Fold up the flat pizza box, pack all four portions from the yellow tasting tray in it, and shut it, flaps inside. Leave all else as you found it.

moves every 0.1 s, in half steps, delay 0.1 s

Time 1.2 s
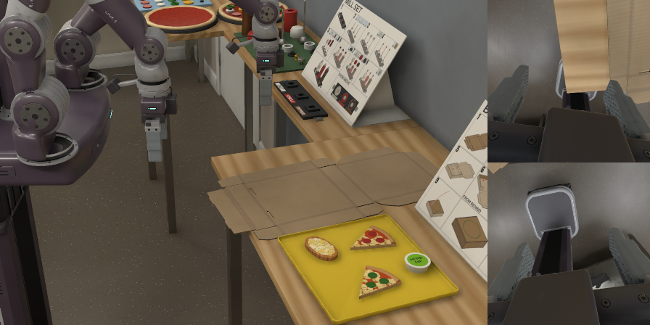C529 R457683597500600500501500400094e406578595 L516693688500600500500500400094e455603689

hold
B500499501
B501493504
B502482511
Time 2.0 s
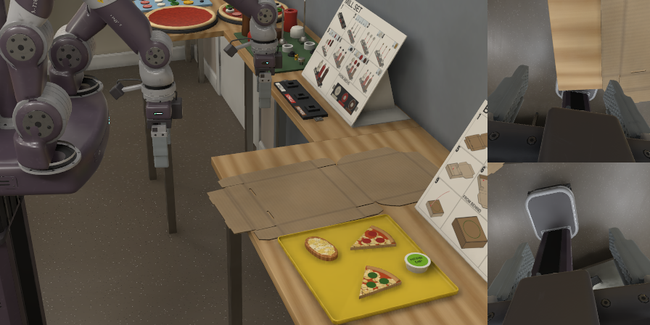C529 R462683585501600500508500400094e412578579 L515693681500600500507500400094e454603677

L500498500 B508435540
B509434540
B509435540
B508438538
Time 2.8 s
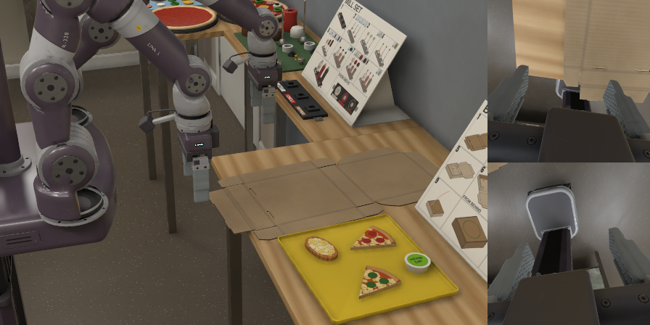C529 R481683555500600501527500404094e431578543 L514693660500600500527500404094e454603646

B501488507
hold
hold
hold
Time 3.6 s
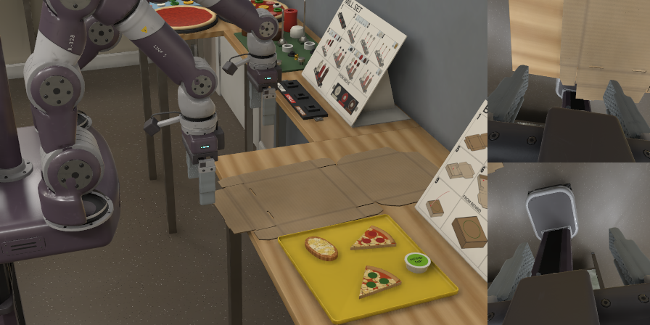C529 R483683554500600500529500404094e434578538 L514693659500600500529500404094e455603642

hold
R502514511500500500491 L482510495500500500491
R506532523502498501473 L464522485498498499472
R513552538502496501500 L443538474498496499500
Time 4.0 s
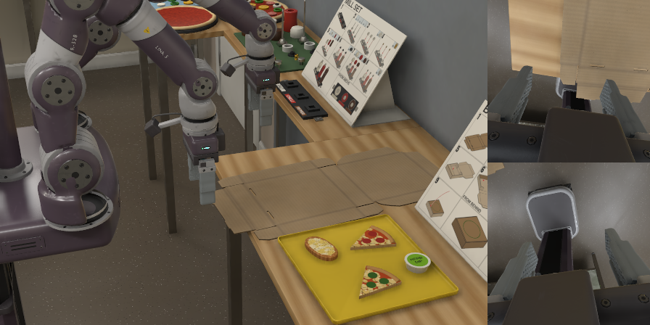C529 R483685555500600500529500404071e436578538 L511695658500600500529500404071e454603642

R520566549504496501479 L426550467496494499480
R521578558504496501500 L416558463496494499500
R522584561504494501479 L412560462496496499480
R522584563506494499500 L410560461496496499500
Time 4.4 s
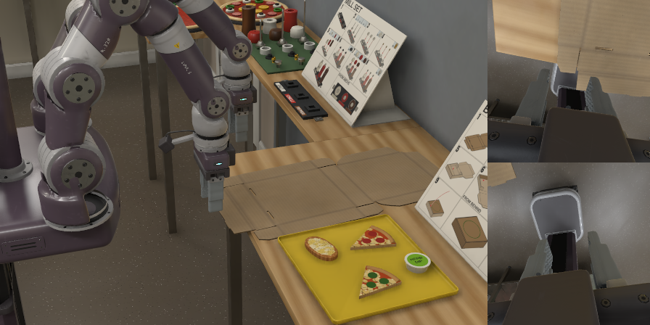C529 R488702568498600502533502406025e455586550 L495707650501600497533497406026e449598640

R523584562507494500484 L410558461496494499483
R523580559 L414556463496494499500
R519574554506496499492 L421554466496496499492
R515556542506496499500 L439540473497496501500
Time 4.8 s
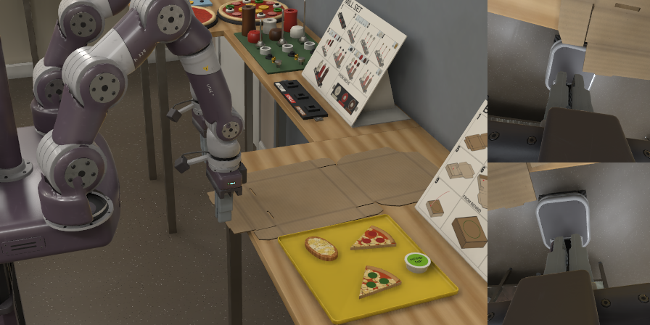C529 R493719580497600505536505407000e469598561 L477720643503600494536494407000e448599639

R510538528 L456526480
R505518513503498499500 L476512489
hold
hold
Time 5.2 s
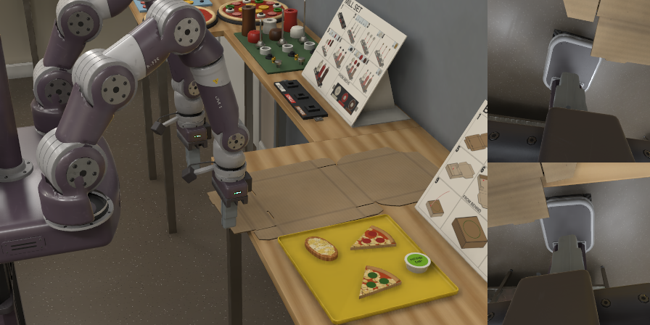C529 R495724584497600506537507407000e472603565 L472724641502600494537493407000e448601639

hold
hold
R497498501
R497496501
L498498496
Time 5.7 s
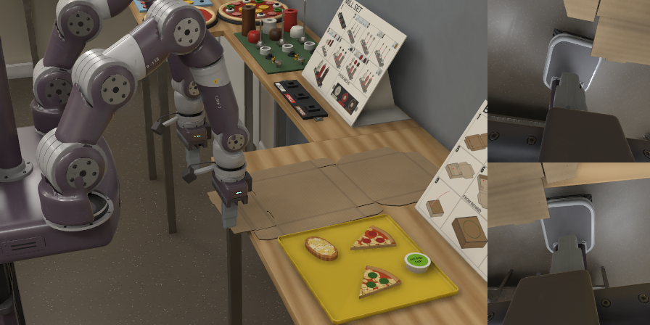C529 R495724584497600506537507408000e472603565 L472724641502600494537493407000e448601639

hold
hold
hold
R509512504 L512510503
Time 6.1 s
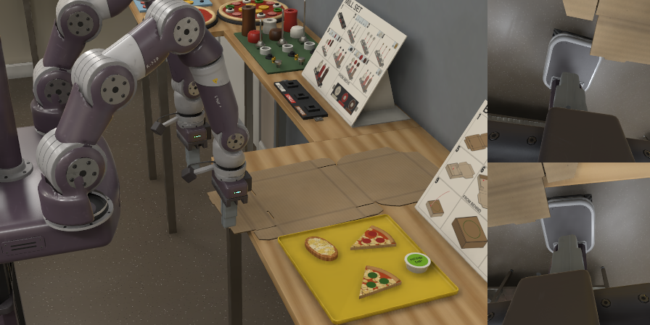C529 R495724584497600506537507408000e472603565 L472724640502600494537493407000e448601638

R524528511 L527526506
R535544516 L538544509499500497500
R535552519 L542552506
R522552515 L529552503
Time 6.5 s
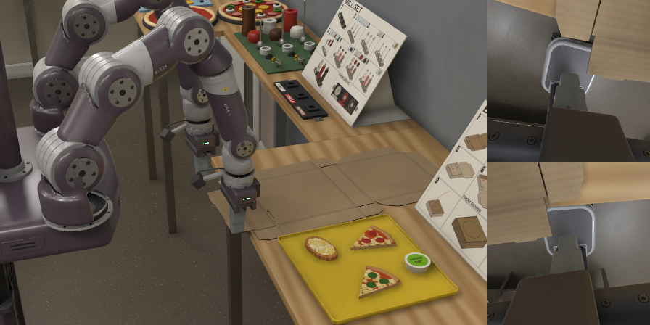C529 R501732587497600506538507408000e478612568 L479732642503600493537493407000e455609640

R506544509 L514542497
R496526509 L503524488
R490508515 L502506482
R490498515 L504498483
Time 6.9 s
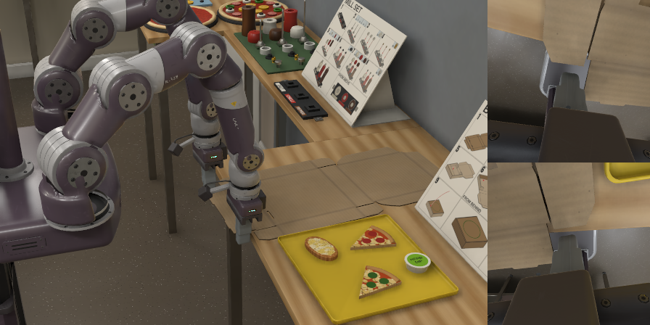C529 R502738590497600506538507408000e480617571 L481738640503600493537493407000e459615639

R495498511 L505498486500498500500
R498498506
hold
hold
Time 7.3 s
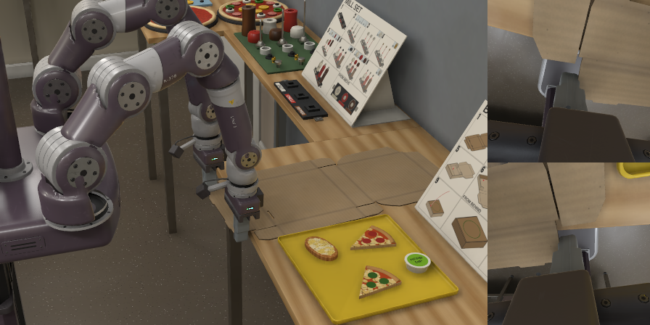C529 R501738591497600506537507407000e480617572 L482738639503600494538493408000e459614638

hold
R492500509 L498500503498502499500
R486500517501502498500 L494500513498504499500
R477498528500504500500 L488498525500506500500
R470498538502506501500 L484498535500508500500
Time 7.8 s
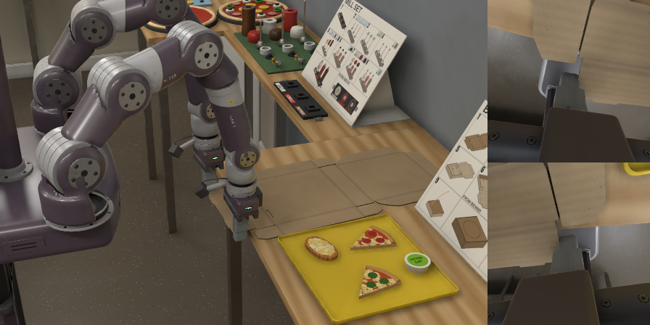C529 R500738593498600506536506407000e478617574 L481738641503600494537493407000e458615641

R466498543502508501500 L480498540500510500500
R468498544502508501500 L480498540500510500500
R471498539502506501500 L484498535500508500500
R476498532503504499500 L488498525
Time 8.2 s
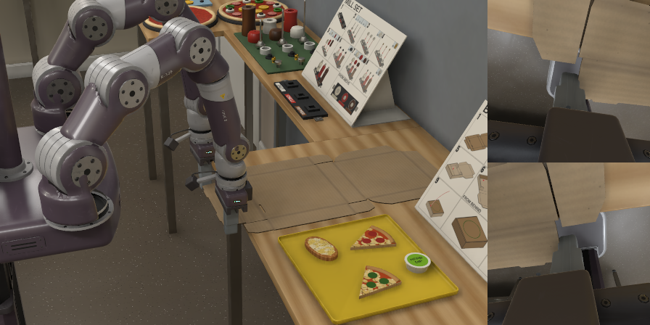C529 R494739600498600506531506405000e475617578 L478738649503600494532493406000e456615646

R483498522 L490498515500504500500
R491498513 L492498509
R498498499502500501500 L493498510
R501494488 L493494514497502501500
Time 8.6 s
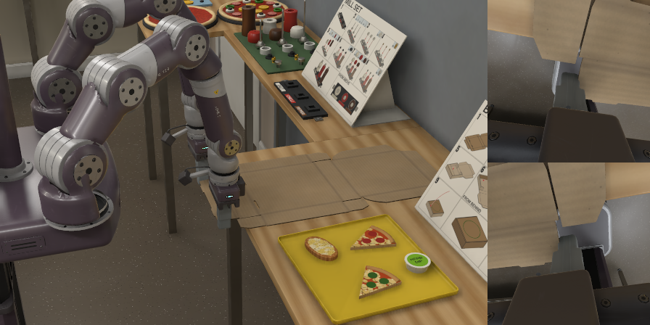C529 R491739604498600506529507404000e473617581 L476738654503600494530493405000e455615649

R501476484 L493476514
R506456487500500500519 L499458512500500500519
R522442493 L514442515
R539440495500500500540 L531438521500500500540
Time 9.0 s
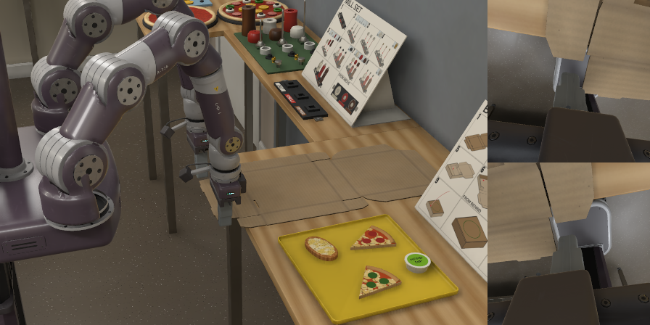C529 R492734603498600507529507405000e472613579 L476734657503600493529492405003e452611651

R559444501502500501529 L550444529500500500529
R567454504502500501520 L561454531500500500517
R559466506 L553468526
R540478505 L535478516498500499500
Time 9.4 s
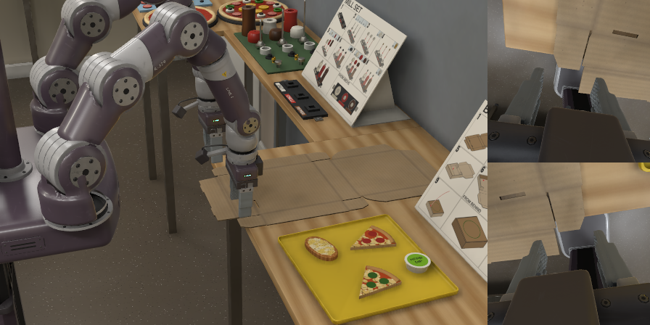C529 R503723603497600508529508405060e473608573 L485723663503600493529492405060e450606651

R516488501 L516486508
hold
hold
R499498497
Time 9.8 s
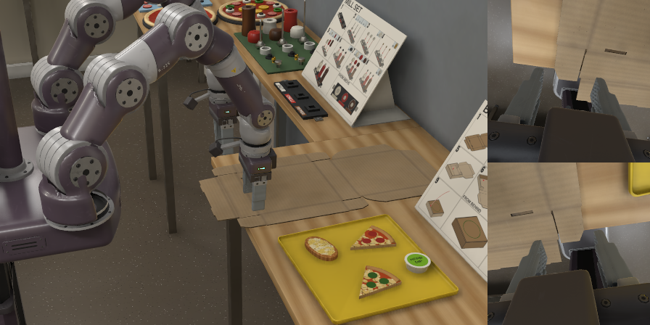C529 R508720603498600508529508405060e475608572 L490720665503600492529491405060e450606652

R503500499 L501500498
R512510503 L513510502
R526522508 L525520505502502501500
R543536512500498500500 L541534511
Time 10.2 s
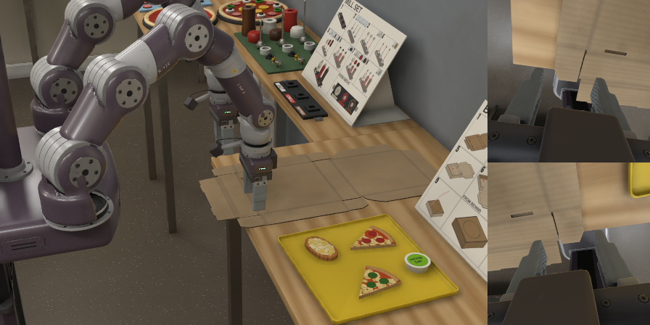C529 R510721604498600508529508405060e477611573 L492721666503600492529491405060e453609652

R553544514 L549542514502502501500
R544548513501498498500 L541546511500502500500
R530548509501498498500 L527542506
R514538505 L512534503
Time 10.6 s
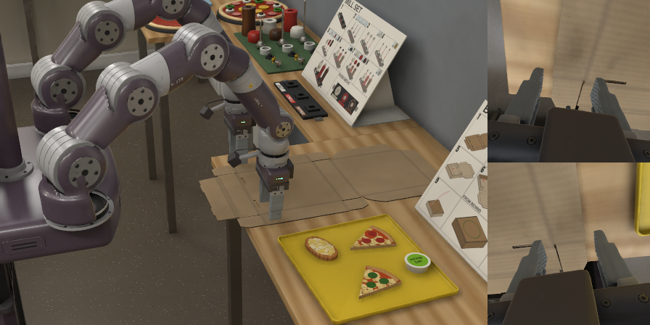C529 R519730607497600507530508405060e482620575 L500729668501600492528492404060e459618654

R504528501 L503526499
R498514499 L499514497
L499504497
hold
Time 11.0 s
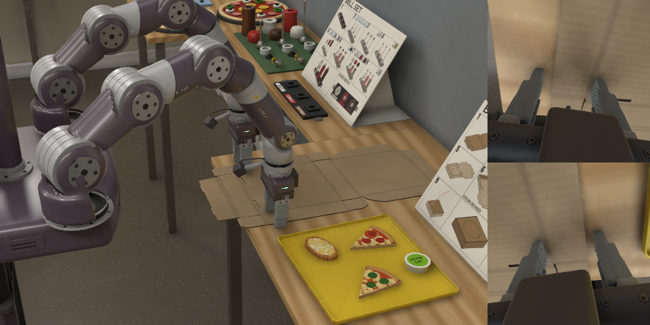C529 R521735608498600507530507405060e485626577 L502735668502600492528492404060e461623655

hold
R496508507 L504504491
R493506517503502502500 L508506481
R489506527 L510506471497498501500
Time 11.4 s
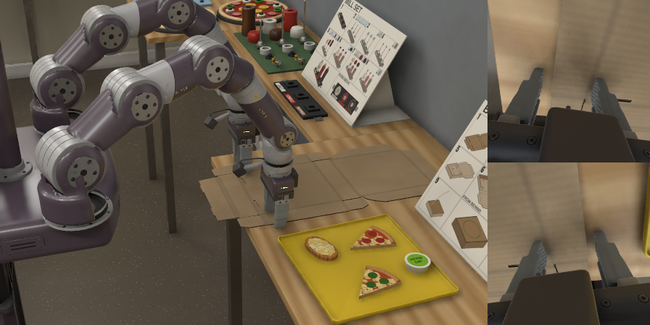C529 R521735608498600507530507405061e485626577 L502735668502600493528493404061e461623655

R488506533 L511506466
R490502525502500501500 L507502476498500499500
R490500522502500501500 L505500482498502499500
R491496520502500501500 L505496482500502500500
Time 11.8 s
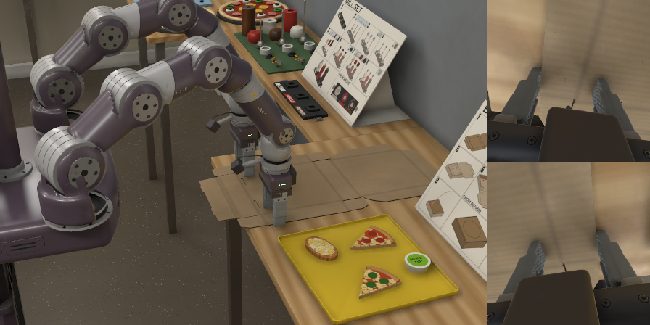C529 R520735610499600504529505404065e483627579 L503735665501600495529495404065e462623652

R491494520500498500500 L503494481502502501500
R492494519500498500505 L505494479500500500505
R492494519 L503494478498500499500
R492492519504500501500 L503494478497500501500
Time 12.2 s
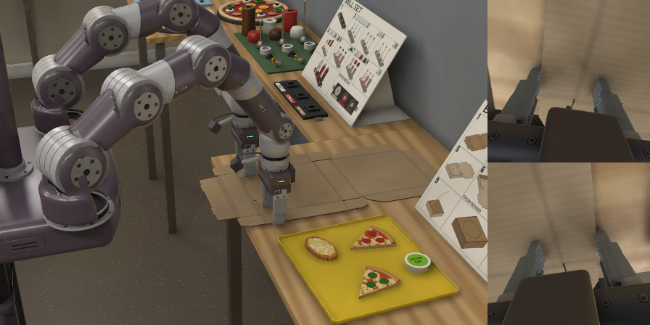C529 R520735611500600499529499404065e482627581 L503734665500600501529501404066e463622650

R493490522503500499500 L503494478497500501500
R493488522501498498500 L505492479500500500500
R494486523501498498500 L505490479500500500500
R493484524 L503488478
